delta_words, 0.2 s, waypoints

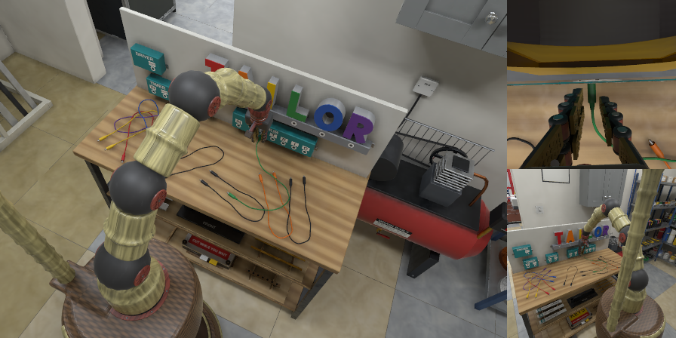R 117 1084 912, 10 97 23, 92 0 -40, 22. Base. Camera 1164, 7 82 57, 100 -9 0

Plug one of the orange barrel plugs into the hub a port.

R up 4 near 5 tipaway 0 B500500500
